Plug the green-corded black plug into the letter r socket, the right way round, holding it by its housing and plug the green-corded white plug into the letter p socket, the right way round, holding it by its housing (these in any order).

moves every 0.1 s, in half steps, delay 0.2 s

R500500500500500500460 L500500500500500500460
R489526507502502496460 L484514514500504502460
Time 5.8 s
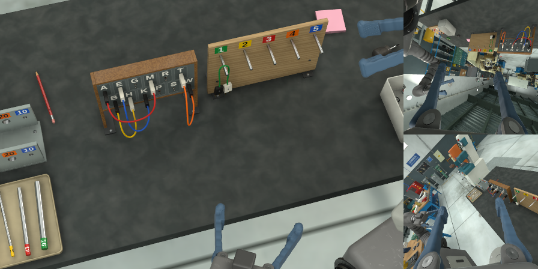C562 R572747426408538499517543589124e657783477 L526778357527545585404505528124e501810245

R474564519507506489460 L458534535498508502460
R458602531510510481500 L433554556496514503500
R449624536513514475460 L419566569496516503460
R447632540513514475460 L417570573495516505460
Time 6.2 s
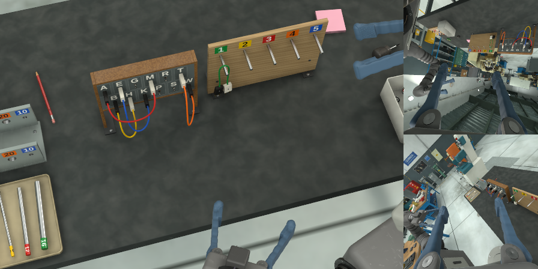C562 R568754428409542503521539590098e658785477 L521781361530546584405505532089e501809246

R447634538515514474460 L415572572497516506460
R449634540515514474460 L413572574497516506460
R449634540515514474465e475522503 L413574574495516505460
R449634538513514475500 L413574574495516505461
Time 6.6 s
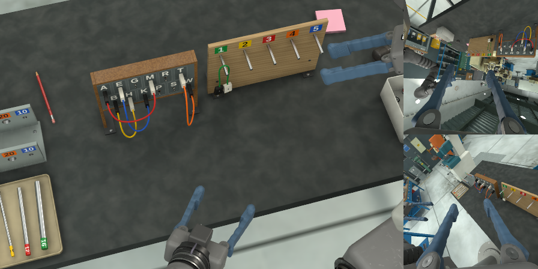C562 R560775434417554513533529590045e657788478 L509792372538548579409504541075e495805250

R449634538513514475500 L413572574495516507500
R449634538515516476500 L413572574495516507500
R449634540515516476500 L413572574495516507500
R447632542513516475500 L413574574495516505500
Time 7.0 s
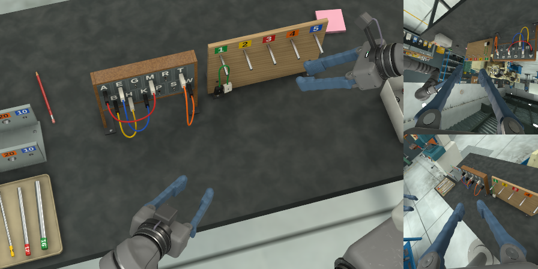C562 R552796440426563523542517589033e652792478 L495803384544551574413502550036e485801260

R447632542511518477500 L413572574495516505500
R446630544508520481500e450500494 L413572574495516505500
R448628548508522483500e453482492 L413572574497516506500
R447626552506526487500e453466490 L415572574497516506500
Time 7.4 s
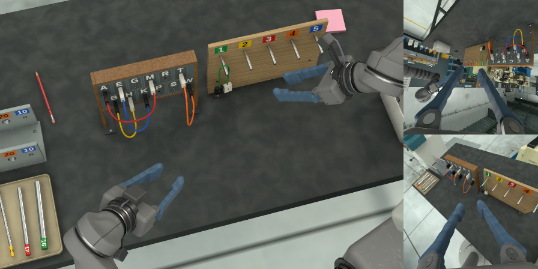C562 R543816447437570534552506585033e644794478 L481814395549554568418502558036e475799274

R447624556503530490500e447464486 L415572574495516505500e455500609
R445624558499532494500e440466483 L415572574495516507500e460500616
R447622560498534496500e432470480 L413570574495516507500e465500623
R447622560496534498500e424474475 L417568573495514507500
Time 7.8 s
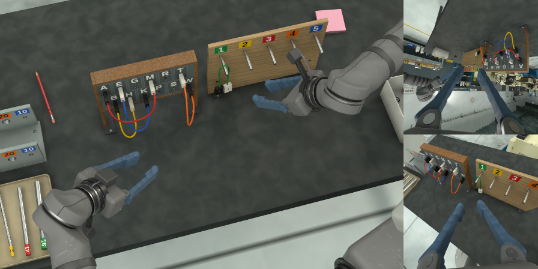C562 R535836455448573544564500577033e636789476 L468826407554556562424501565036e468800291

R446618562498534498500e419482472 L423568569495514505500
R451608557498532498500e421492470 L438562563497512506500
R458594551498526500500e431502474 L455554553497508506500
R465576542498520500500e448514482 L475546543
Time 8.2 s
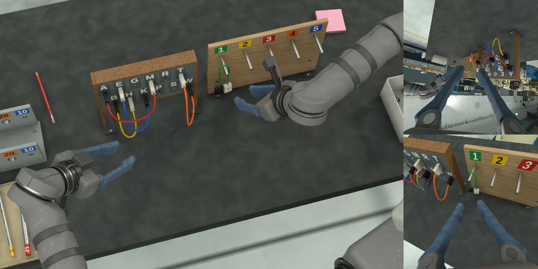C562 R526857465459575552578499562033e624786472 L455837419558559555431500572036e464801311

R474560535e465522488 L492540537498502504500
R481540524 L499530528498500504500
R490522515500504502500 L502518516
L501508506
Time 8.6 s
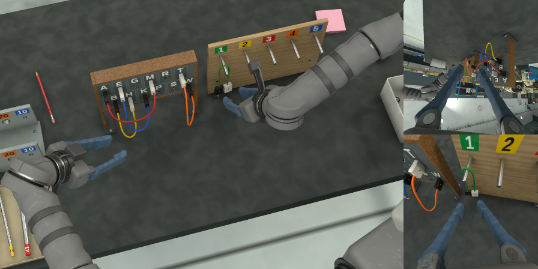C562 R522866470463576554582499557033e617789470 L453843424558561554432500573036e463802321

R498502502
R498502500500500500500
hold
hold
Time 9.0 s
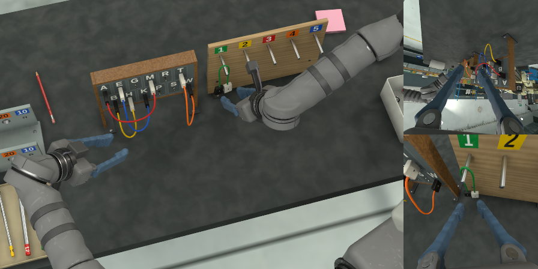C562 R521867471463575555583500556033e616790469 L453844425557562554432500573036e463802321

R491508507500496500500
R480522518500492500500
R471532527500490500500
R468534532500490500500
R470526533
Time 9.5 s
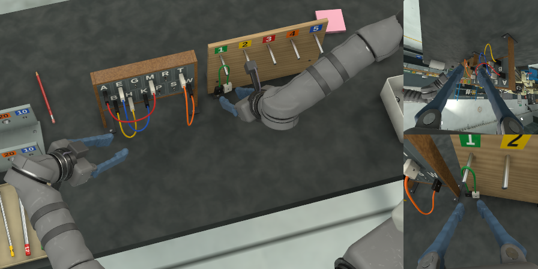C562 R520869472462575554582500558033e616792470 L453844425557562554432500573036e463802321

R472516531
R476510531
R478506532
R483504526
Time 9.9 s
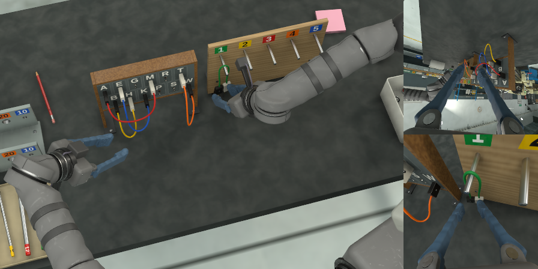C562 R515873477461576552580500561033e615796469 L453844425557562554432500573036e463802321

R490502517
hold
R500500504500498500467
hold
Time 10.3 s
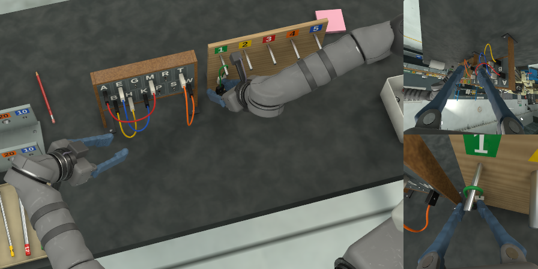C562 R512874481460576552579500561033e614798469 L453844425557562554432500573036e463802321

hold
hold
hold
hold
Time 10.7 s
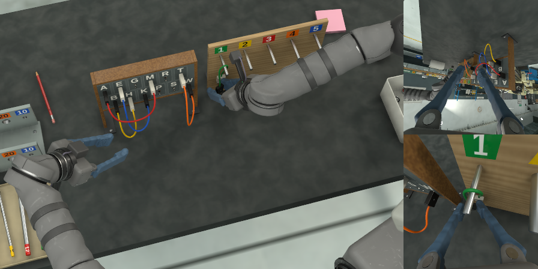C562 R512874481460576552579500561021e615798469 L453844425557562554432500573036e463802321

hold
hold
R512498487
R523496473
